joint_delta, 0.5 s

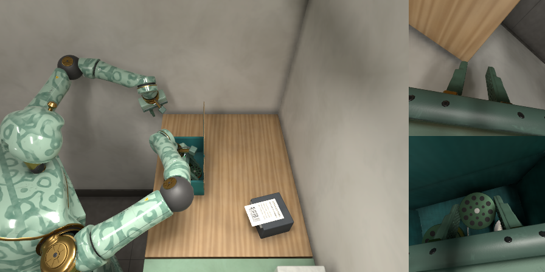R joints 125 12 -114 94 107 -103 -27, 617 -91 34, 43 -34 -84, -60 -80 1, 57. L joints 135 35 -121 90 -113 91 -77, 643 254 75, 22 20 -96, -96 21 -17, 33. Torso joints 151. Base. Camera 265 -645 986, 38 54 -75, 82 -57 1

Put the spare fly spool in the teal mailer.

R484498493498480509505511 B500500500
